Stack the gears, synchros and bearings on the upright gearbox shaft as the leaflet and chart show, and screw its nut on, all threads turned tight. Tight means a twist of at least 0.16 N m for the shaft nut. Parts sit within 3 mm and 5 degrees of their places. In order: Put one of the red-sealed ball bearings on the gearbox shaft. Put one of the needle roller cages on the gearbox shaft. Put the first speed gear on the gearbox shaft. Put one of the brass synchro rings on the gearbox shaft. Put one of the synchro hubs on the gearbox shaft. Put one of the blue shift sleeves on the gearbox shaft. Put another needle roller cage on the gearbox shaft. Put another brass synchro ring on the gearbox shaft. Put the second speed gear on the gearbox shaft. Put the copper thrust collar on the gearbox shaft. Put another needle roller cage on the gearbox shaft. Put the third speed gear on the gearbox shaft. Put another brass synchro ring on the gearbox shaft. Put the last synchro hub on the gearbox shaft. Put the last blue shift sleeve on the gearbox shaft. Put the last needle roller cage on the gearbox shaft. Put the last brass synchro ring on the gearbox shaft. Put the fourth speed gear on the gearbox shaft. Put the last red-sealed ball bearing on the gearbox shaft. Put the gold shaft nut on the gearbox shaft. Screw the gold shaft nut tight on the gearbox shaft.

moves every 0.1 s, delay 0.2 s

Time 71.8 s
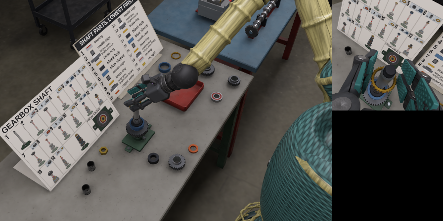C551 R472751465424564512515500599047e600647516

R500538500
R500526500
R501517499
R501510499
R500504500
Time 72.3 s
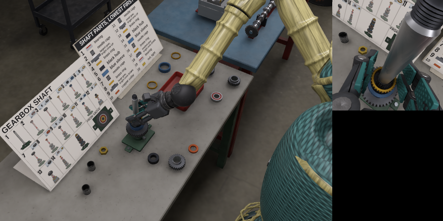C551 R472772465424564511515500599047e588664524

R500501500
hold
hold
R500501500500500500520
hold
hold
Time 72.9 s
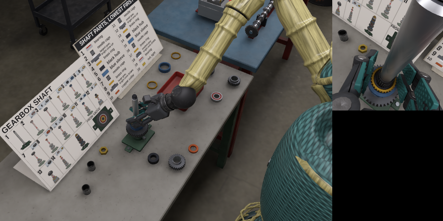C551 R472773465424564511515500599047e587666525

hold
R504498499e502495497
R510495498
R520490498
R531486500
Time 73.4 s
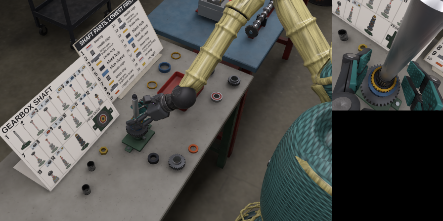C551 R472773465424564511515500599067e587665525

R535489510500500500528
R532497523
R529504535500501499500
R528508541500502499500
R527508543500503500500e541510524
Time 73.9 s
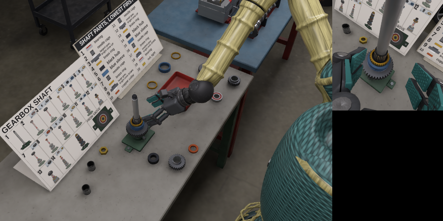C551 R487768468424564511515500599082e602661531

R527508543500503500500e542510521
R527509543500503500500e544510521
R527509543e544512519
R527508543500503499500e545512517
R528508543500503499500e546513514
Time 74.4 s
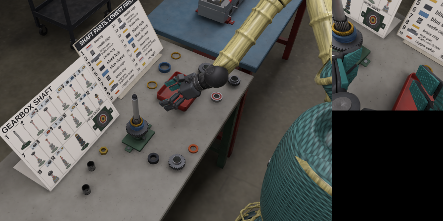C551 R503773493424564514519500598095e626667545

R527508542500503500500e545512511
R527508542500503500500e545512508
R527509543501503499500
R527508543
R527508542500503500500
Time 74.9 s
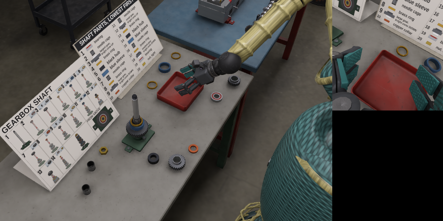C551 R519778517425564518523501597095e652675553

R527508543500503500500
R527508543500503500500
R527508542500503499500
R526508541501503499500e529505495
R523507537e525504495
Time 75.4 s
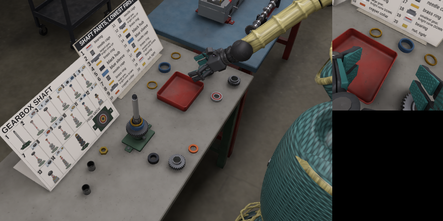C551 R534783542426564521528501596095e676683554

R518506530500502500500e518502495
R512503519e510499496
R506501510
hold
hold
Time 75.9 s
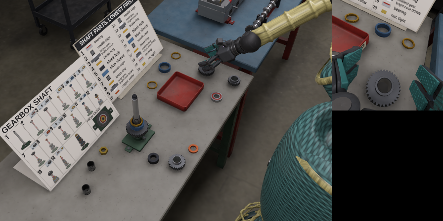C551 R545786559427564523531501595095e689685552

hold
hold
hold
R500499498
hold
hold
